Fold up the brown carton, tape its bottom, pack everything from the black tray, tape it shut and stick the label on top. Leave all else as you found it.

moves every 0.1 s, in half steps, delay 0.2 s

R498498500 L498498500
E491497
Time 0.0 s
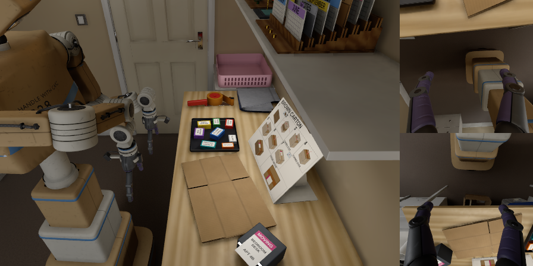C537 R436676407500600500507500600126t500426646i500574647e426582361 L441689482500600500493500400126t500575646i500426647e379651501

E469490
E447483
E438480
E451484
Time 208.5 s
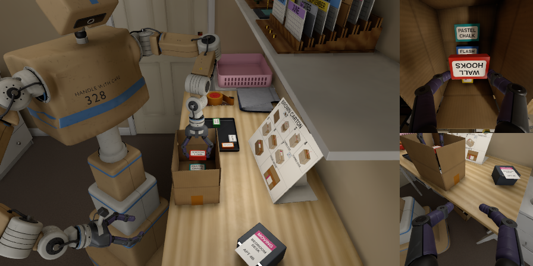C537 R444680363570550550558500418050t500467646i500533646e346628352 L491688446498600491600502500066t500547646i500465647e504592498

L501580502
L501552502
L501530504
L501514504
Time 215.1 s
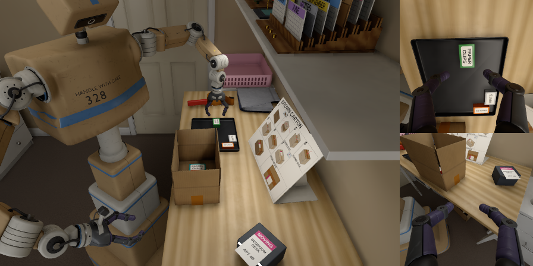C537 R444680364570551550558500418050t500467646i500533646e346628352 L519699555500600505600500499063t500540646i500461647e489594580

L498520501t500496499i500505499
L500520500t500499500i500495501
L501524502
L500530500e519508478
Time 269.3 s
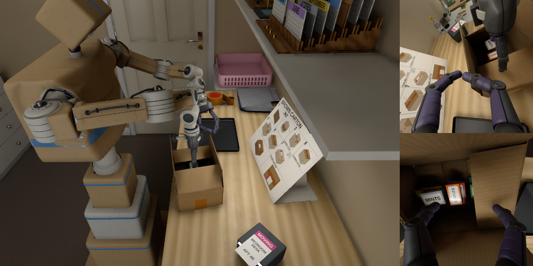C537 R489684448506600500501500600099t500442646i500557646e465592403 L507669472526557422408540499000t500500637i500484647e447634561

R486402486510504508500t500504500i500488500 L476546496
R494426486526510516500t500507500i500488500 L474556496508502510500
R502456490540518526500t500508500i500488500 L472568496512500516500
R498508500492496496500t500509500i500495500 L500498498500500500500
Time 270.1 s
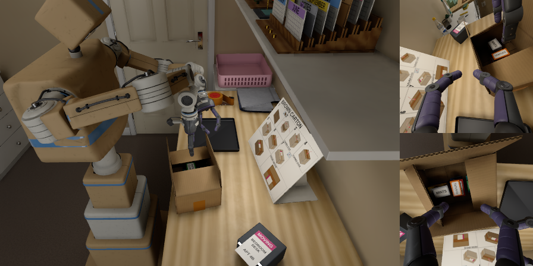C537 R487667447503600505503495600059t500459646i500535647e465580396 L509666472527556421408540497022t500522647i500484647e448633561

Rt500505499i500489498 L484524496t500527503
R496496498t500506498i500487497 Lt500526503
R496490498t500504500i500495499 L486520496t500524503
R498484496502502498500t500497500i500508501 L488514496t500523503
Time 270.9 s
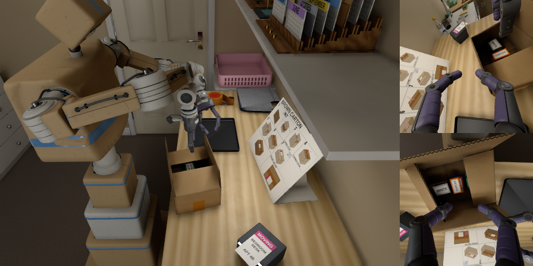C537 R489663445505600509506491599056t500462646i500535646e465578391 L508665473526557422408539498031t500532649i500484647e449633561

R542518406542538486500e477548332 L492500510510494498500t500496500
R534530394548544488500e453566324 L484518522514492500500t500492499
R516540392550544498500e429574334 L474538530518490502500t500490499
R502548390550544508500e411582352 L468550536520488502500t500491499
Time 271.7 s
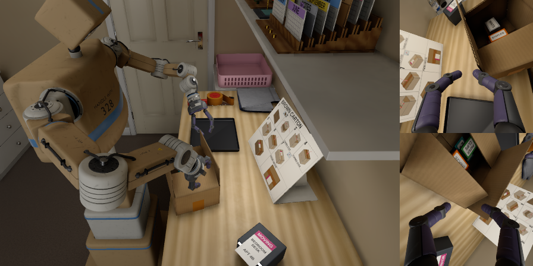C537 R497678407524579557557441557060t500461646i500538646e441602332 L500678482534570438408537492019t500519647i500484647e442636567

R488568450546528542500 L448554512494484514500
R492566464540522548500 L446554510492488516500
R498558482530516554500 L448552506488494520500
R502552492516512560500 L450554502484500524500
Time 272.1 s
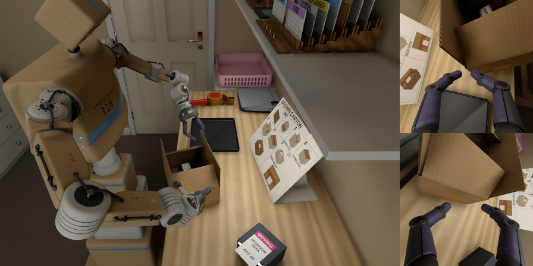C537 R494692396516562577583449523060t500461646i500538646e436614330 L489689485533573440406527481016t500517646i500484647e433642571

R506536504498506558500 L454552500484504526500
R508520510484500554500 L456548498482504528500e490508496
R508506510480496540500 L466536498486504522500
R506498508484496524500 L478522500492504514500
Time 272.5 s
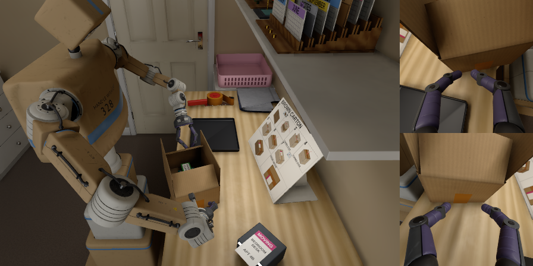C537 R495701395495562578598487517060t500461646i500538646e449619346 L479700484519570431402507480016t500516646i500484647e428645571

R502496506490496512500 L486508498496502506500
R498496502
hold
hold
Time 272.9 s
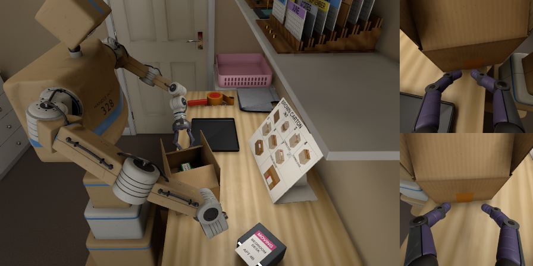C537 R496701396485566574598500520060t500461646i500538646e456618355 L476704484514568428402500481016t500516646i500484647e427646571

hold
hold
L500500502
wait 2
R496498502
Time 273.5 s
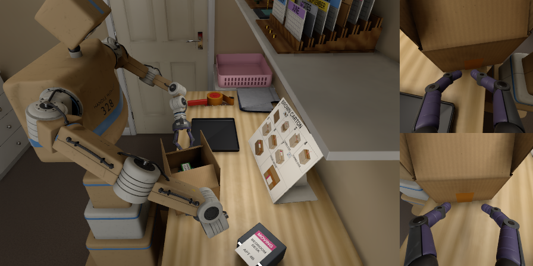C537 R496701396485566573598500520060t500461646i500538646e456618355 L477704484514568428402500481016t500516646i500484647e427646571

R496500506500498500500 L494498496500498500500
R494502510500496500500 L488496490498494500500
R494506518500492500500 L480494482496490500500
R492508524500488500500 L478494476496488498500
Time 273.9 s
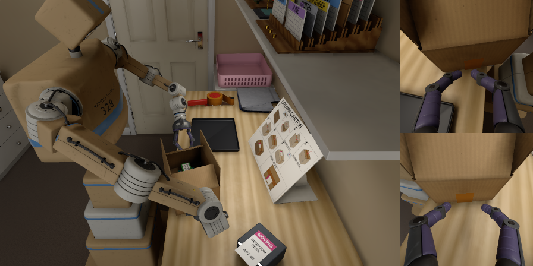C537 R496701397484566573598500521060t500461646i500538646e456619357 L476704483515568428402500479016t500516646i500484647e426646571

R492504526500490498500 L482496474498490498500
R490502526500494498500 L490496476498494500500
R490500522 L496496476
R492498520 L502498480
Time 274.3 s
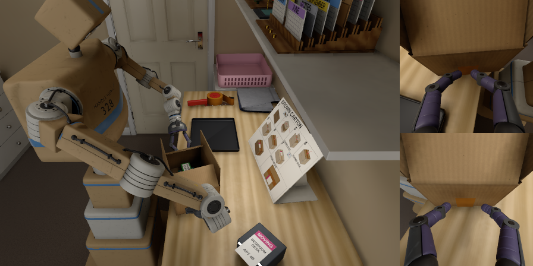C537 R495703402480566572596499528060t500461646i500538646e458620361 L473703478520567428404500472016t500516646i500484647e423649569

R492494514 L502496486
R494492510 L502492490
R494488512500504502500 L506488494500504500500
R494486514500508502500 L516484498498508498500
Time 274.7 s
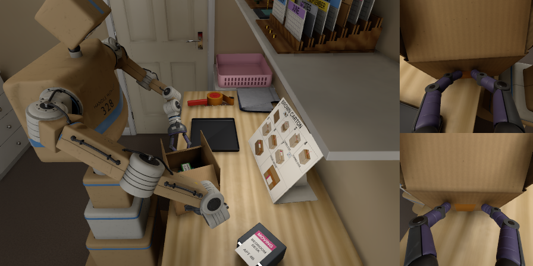C537 R494703404480567571596499528061t500460646i500538646e458619361 L474703476520567429404499472015t500516646i500484646e424650568

R494488518502512500500t500503500 L528486504498512498500t500501500
R492490520502516500500 L536490506498516498500t500502500
R492492522502518500500t500504500 L542492506498520500500
R494492522504520500500 L544492506498520500500
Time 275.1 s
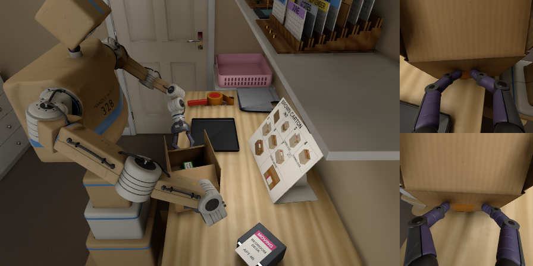C537 R493702406485568572598500521062t500459646i500538646e455619355 L479702478515568428402500479015t500516646i500484646e429647567

R494492524504520500500t500505501i500501501 L542492506498520498500
R494492524502518500500 L540492506498520498500
R496494524502518500500 L538492506498518500500t500502501i500500501
R496496522504518500500t500505500 L534496504498518500500
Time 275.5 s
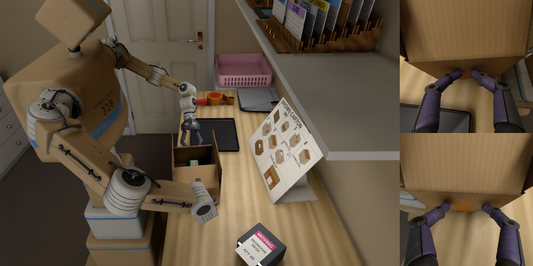C537 R493702408494568573600500508062t500460646i500538647e449620347 L488702482506568427400500492016t500516645i500484646e440642562

R496500516504514500500 L524500502498514498500
R498504510i500499500 L512504502498508498500t500501501i500500501
R500504498 L502504508
R500500490 L500500516t500499500
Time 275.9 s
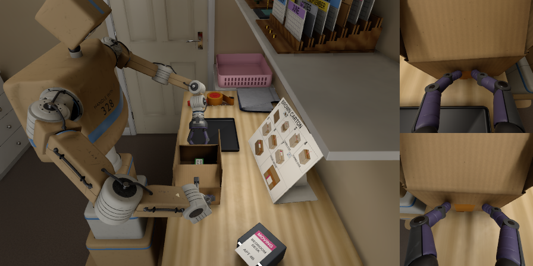C537 R493703409500567574600500500060t500462647i500539647e446623344 L494703484499567426400500501018t500518646i500483647e447638557

R498502486500504500500t500501499 L498500520
R498500488t500498500 L498498514
R498498492t500497500
Rt500497500
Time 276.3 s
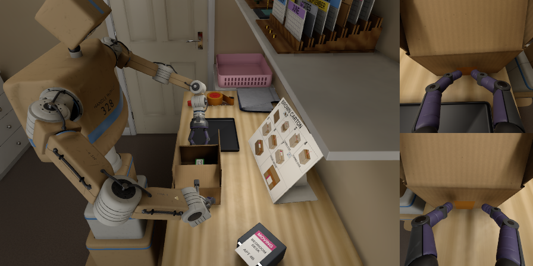C537 R493704407501567575600500498057t500464646i500538647e445623343 L494704487499567426400500501017t500517646i500484647e447637558

R496496500 L496496502
hold
hold
hold
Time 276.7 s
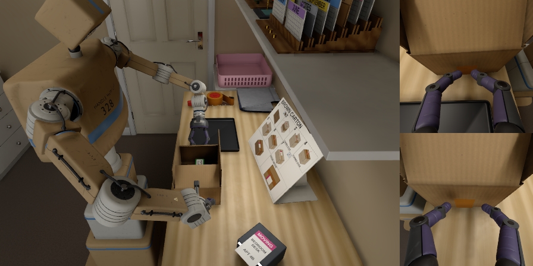C537 R493704407501567575600500498060t500461646i500538647e445623343 L494703487499567426400500501017t500517646i500484647e447637558

L498498500
R498490496t500488500i500512500 L498494504
R498476486500498498500t500476500i500524499 L498486508
R492456478498494494500t500467499i500533499e494464476 L498476516
R484436474494490488500t500479500 L498464526
R478426484488480478500 L504454526496496498500
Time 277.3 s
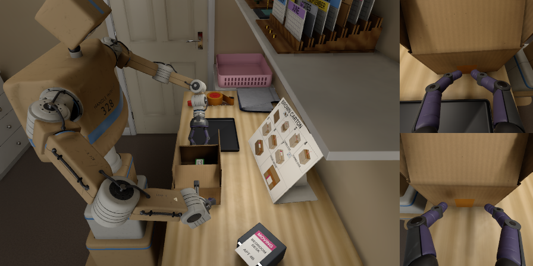C537 R493701405501567575600499499094t500443647i500555648e444619340 L494702488499567426400500501017t500517646i500484647e447636559

R476428502482470470500t500495500i500504500 L512450518492492494500
R478432520478464464500 L522450506486488490500
R482440532476462464500t500499499 L528452498484482488500
R488448540478458464500t500501500 L532452492480480488500
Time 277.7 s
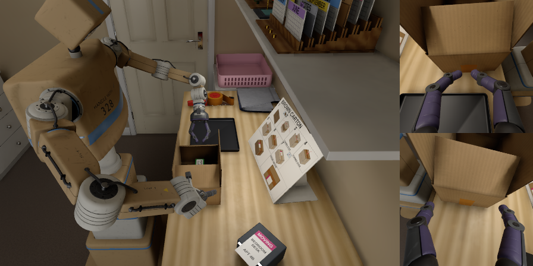C537 R489687402503574568597482516126t500425646i500574646e440608333 L496693492504564423400503497017t500517646i500484647e444635565

R496454542478456466500 L532452490478484488500
R500456546480456466500 L532448492478488488500
R504460550480456468500 L530446494478494490500
R506466554478454472500 L526446492480502490500
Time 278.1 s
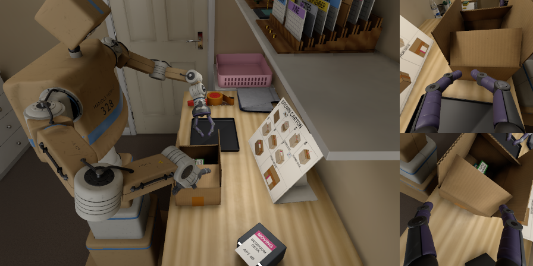C537 R487677410505583556580463548126t500425646i500574647e446601336 L504683490518552417402510484016t500517646i500484647e440637568

R508470558474454474500e558456574 L526444490484508490500
R508472564470456478500e562448590 L526446486492512492500
R506474568468456482500 L528448480500514490500
R504478572464458486500 L530452474508512488500
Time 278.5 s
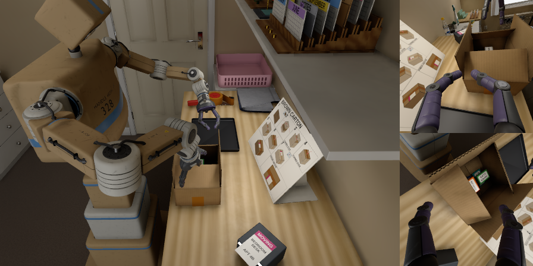C537 R489670421506590543550460577126t500425646i500574647e457592350 L510672488520540410402514485016t500517646i500484647e445633565

R504482574460458488500 L532456466516510486500
R502488574460462492500 L530462460520508486500
R500494568462466494500e507464664 L530470456522504484500
R498504554470472496500e492474638 L530478452524502484500
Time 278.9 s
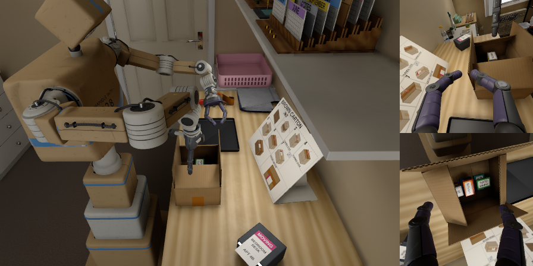C537 R491667436505598519520480596126t500426646i500574647e466583380 L518663482515544412403523495016t500517646i500484647e455624558

R498516532480482496500e488488594 L528480450524500484500
R498522514490492498500e494506552 L524482454520498486500
R498520502 L516490466514498490500
R496512500 L508494480508500494500
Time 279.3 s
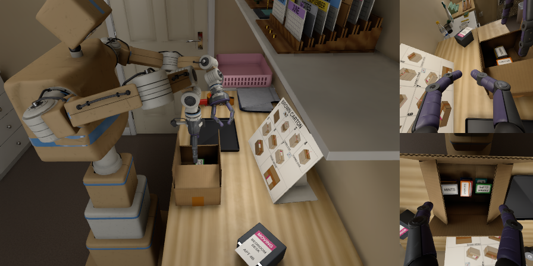C537 R492669445505600500503499600126t500426646i500574647e464579401 L524659473520556419406534501016t500517646i500484647e461618550

R496504500 L500496492504500498500
hold
R496498498
hold
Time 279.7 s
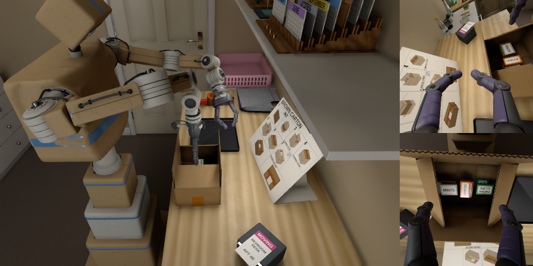C537 R492672446505600500503500600126t500426646i500574647e464581401 L527659470522559423407537503016t500517646i500484647e462617548

hold
hold
R498498494 L494496496
hold
R498498494 L494496496
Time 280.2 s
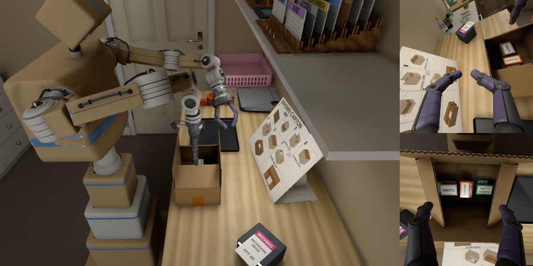C537 R492672446505600500503500600126t500426646i500574647e464581401 L526659470522559423407537503016t500517646i500484647e462617548

hold
hold
R496506498 L496500498
R496518500 L494504498
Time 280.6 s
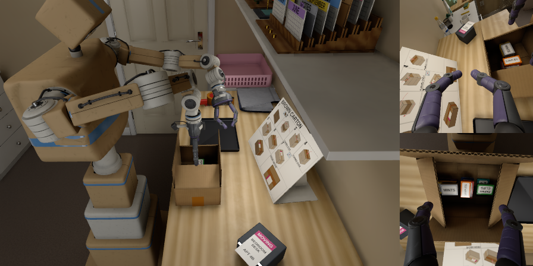C537 R492672445505600500503500600126t500426646i500574647e464581401 L526658470522559423407537503016t500517646i500484647e462617548

R498534500 L494508498
R498544500 L494512498
R496550500 L492516498
R496552500 L492516498
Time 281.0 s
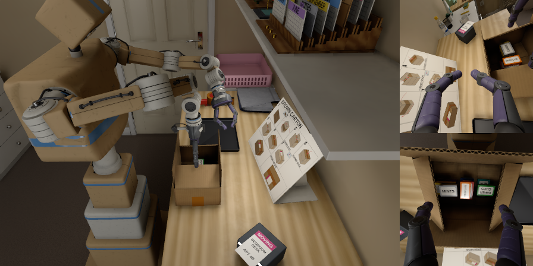C537 R492678445505600500503500600126t500425646i500574647e465586402 L526660470522559423407537503016t500517646i500484647e461618548

R496550498 L492516498
R498542498 L492516498
R498532498 L492512498
R496520498 L496506498
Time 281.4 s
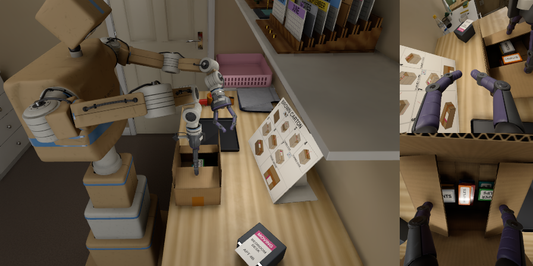C537 R492688446505600500503500600126t500425646i500574647e465593404 L525664469522559422407537503016t500517646i500484647e460621548

hold
Ri500501499
hold
hold
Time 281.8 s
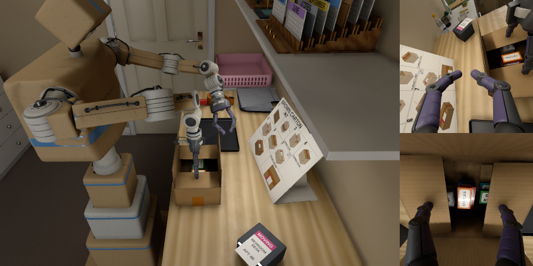C537 R492691446505600500503500600126t500426646i500573647e465595404 L525666469522559422407537503016t500517646i500484647e460621548

R498502496 L490500498
L484504498
L474508500e492510516
Ri500501500 L466510500
L458510500
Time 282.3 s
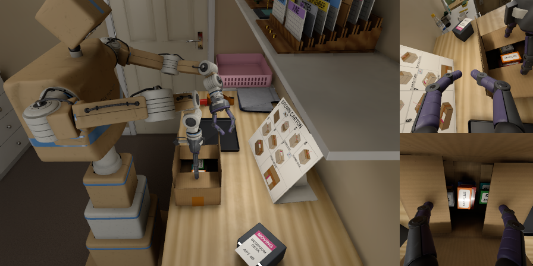C537 R492692446505600500503500600126t500426646i500574646e465595404 L523667470522559423407537502016t500517646i500484647e459623550

L452514500i500500499
L452518500t500505501
L454524500t500507502
L456528500t500509503
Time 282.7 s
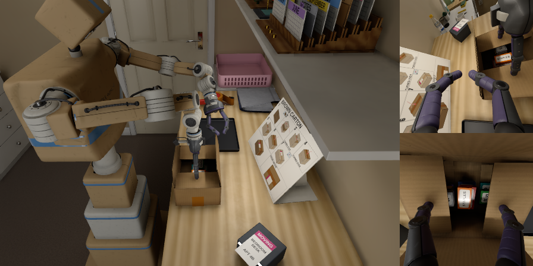C537 R492692446505600500503500600126t500426646i500574647e465595404 L515669470522559422407538502010t500511644i500484647e454628556

Rt500499499 L462532500t500510503
L472528500t500511503
L482520500t500509503
Rt500499500 L490510498t500507503
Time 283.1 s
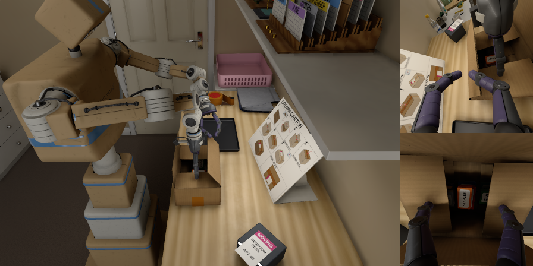C537 R492692446505600500503500600126t500426646i500574647e465595404 L507673470522559422407537502014t500515645i500484646e450632559

L492506498
hold
hold
R496484498t500505500i500495500 Lt500503501
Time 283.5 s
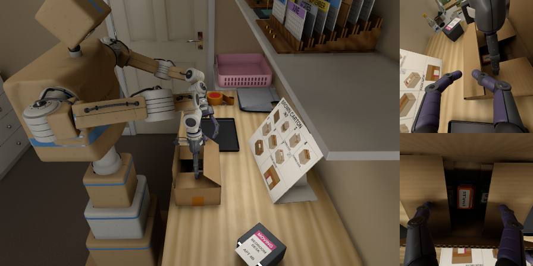C537 R492692446505600500503500600126t500425646i500574647e465595404 L506675470522559422407537502018t500519647i500484646e449633559

R494462496t500512500i500488500
R490430494t500513500i500488500
R486404492t500511500i500489500e496430482 Lt500502500
R484394488504502502500t500507500i500489500 L496502498
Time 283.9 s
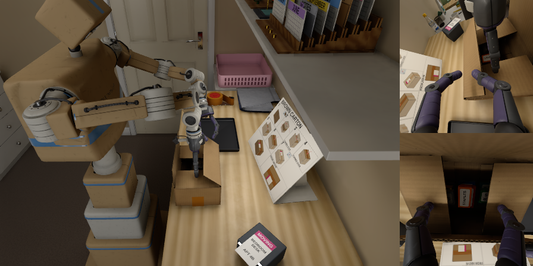C537 R491685445505600500503500600110t500436646i500563647e466590402 L506675470522559422407537502018t500518647i500484646e449633559

R484402486510504508500t500505500i500488500 L496504498502500500500t500502500
R490428488526508520500t500505500i500489500 L494512498504500504500
R496458496540514532500t500506500i500489500 L492524498508498508500
R504478502548522542500t500507500i500488500 L496540498512496518500t500503501
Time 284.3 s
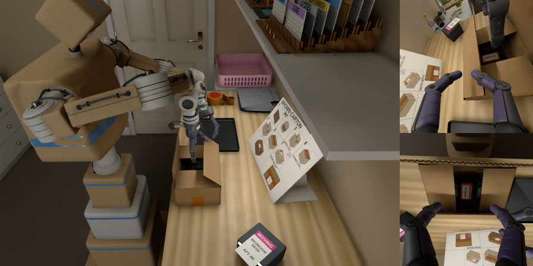C537 R489667444503600506505494600091t500444646i500551647e465578391 L506675470522560423407537503016t500517646i500484646e449633559

R510484506552528548500t500508500i500488500 L500548496518496528500
R512484508550532552500t500508500i500490500 L506548496520496536500
R512480506546536554500t500508500i500495500 L510544496520496536500
R510480506542540556500t500508500i500497500 L508532498514498526500
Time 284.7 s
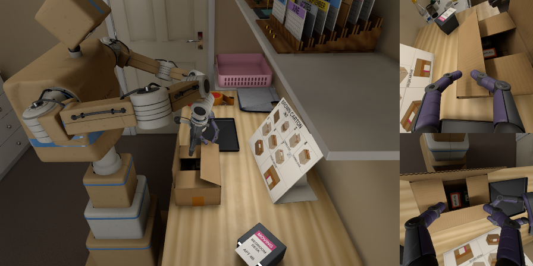C537 R489662446477589540528466590068t500453646i500538647e466588378 L506683470513569429402522503015t500516645i500484646e455630551

R508482506540542556500t500510500i500498500 L504518500510500514500
R502484508536542556500t500509499i500483497
R496488506536542558500t500504500i500499500 L498504502t500500501
R486496504534542560500 Lt500499500
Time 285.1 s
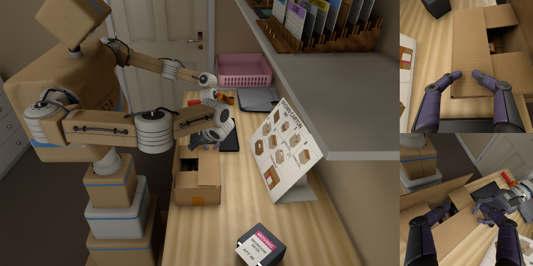C537 R492657448464555575570463561048t500466646i500530646e465602373 L508689469502576435400505503019t500520647i500484646e460625541

R478502500530542562500 Lt500498500
R462508494526540564500 Lt500497500
R446512486518538564500e414616428
R426514472504532564500e398598422 Lt500497499
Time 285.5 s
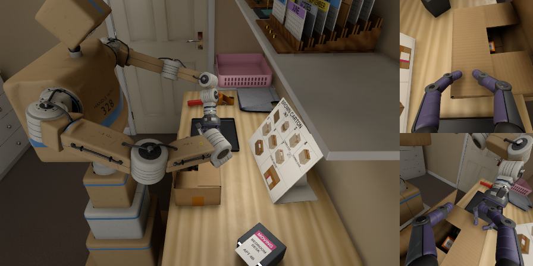C537 R490657449471526592593486534049t500466646i500532647e457623362 L508689469502576435400505503019t500520647i500484646e460625541

R410512464488524558500e398568424 L498502500t500496499
R400504458470514548500e418526428
R396496454456504538500 Lt500496499
R406498454448496530500
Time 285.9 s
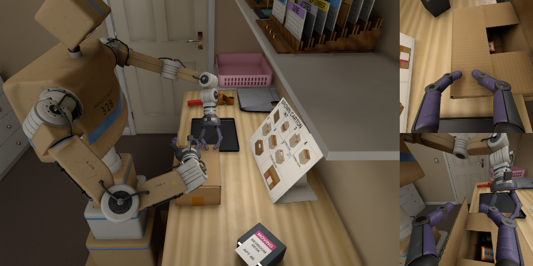C537 R474660443483518597595528512050t500466646i500533647e436638345 L508689469501576435400505503017t500518647i500484646e461625541

R424506462452492522500 L498502502500498500500
R452512474466494512500 Lt500498499
R476516486480494506500
R490510496
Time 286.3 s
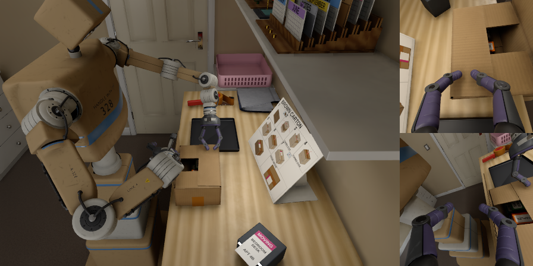C537 R457661434476545586588548499050t500466646i500533647e432633338 L508689469502576435400505503016t500516646i500484646e461625540

hold
Lt500499500
hold
hold
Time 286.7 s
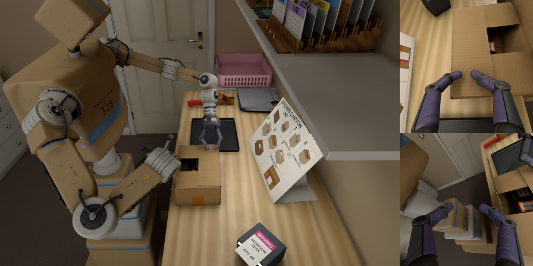C537 R455663433473549583587550498050t500466646i500533647e433632338 L508689469502576435400505503015t500516646i500484646e461625541

hold
R498498504
R500498506
R500498506 Lt500500501
hold
L498500502
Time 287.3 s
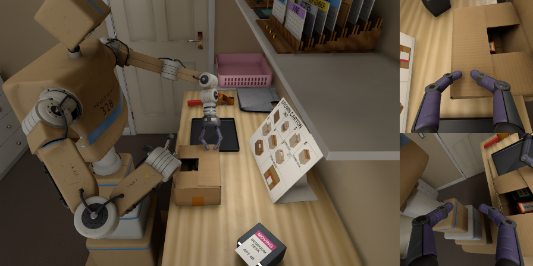C537 R455663433473549583587550499050t500466646i500533647e434632339 L508689469502576435400505503015t500516646i500484646e460625541

hold
Lt500500499
R504502502
R512506502
R526508500
R538512500
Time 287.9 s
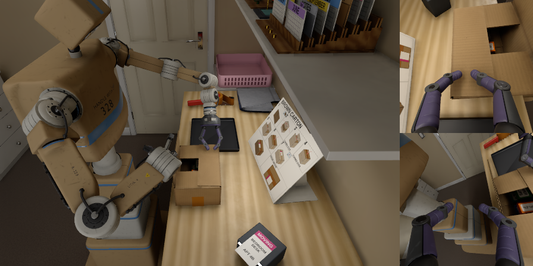C537 R456664433473549583587550499050t500466646i500533647e435633339 L508689469502576435400505503016t500516646i500484646e461625541

R544514502
R546520502i500505500e534484522 Lt500500501
R546526502i500508501e534480522 Lt500501501
R544534500i500511501
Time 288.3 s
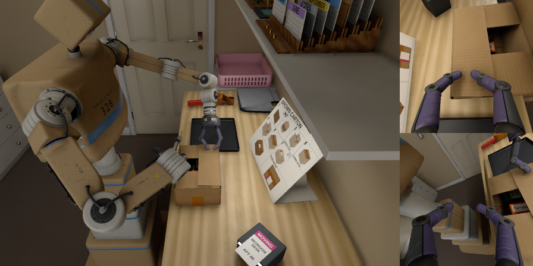C537 R464666433474549583587549499043t500466646i500526646e440631343 L508689469502576435400505503016t500516645i500484646e461625540

R536540500496500498500i500512501
R528544500494500494500i500511501
R520548500494500486500i500510500
R512550500492498478500
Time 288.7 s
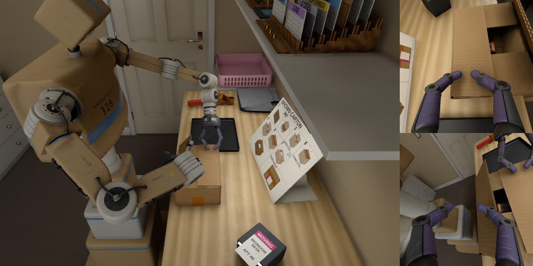C537 R473673433474550582588547499048t500466646i500531647e446629348 L508689469502576435400505503016t500517646i500484646e461625540

R506550500490498472500
R504546500490498472500
R500536500492500478500
R498526498494500488500i500506501
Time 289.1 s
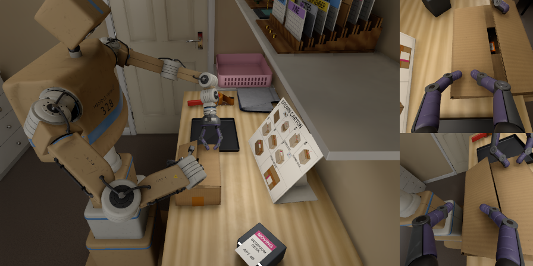C537 R476683433482558579595532498051t500466646i500534646e444631348 L508689469502576435400505503016t500516646i500484646e461625540

R498512498496500494500 Lt500501501
hold
R498502500
Ri500506502
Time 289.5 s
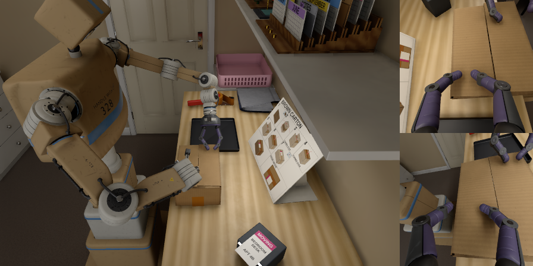C537 R477687433486562577597523498051t500466646i500534646e443632348 L508689469502576435400505503016t500516646i500484646e461625540

R496498500500502502500t500492500i500514501 L496498502t500509500i500493500
R494484500502502510500t500490500i500518501 L498484502t500523500i500481501
R492464500504502518500t500492500i500519500 L498462506t500527499i500482500
R486436500508502526500i500516499 L500432514t500523499
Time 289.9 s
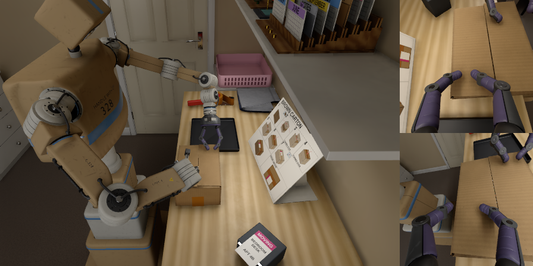C537 R477687433486561578597524498058t500462646i500536647e443632347 L508689469502576435400505503022t500519646i500481646e461625541

R482416502510504530500 L504416528500498498500t500514499e510456532
R488414508512506520500 L514424548498492492500t500507499e498462556
R502432516512508500500i500503500 L522456564494484486500t500498500e478494570
R526454528512512474500i500499500 L528498576488470476500t500491501e446546586
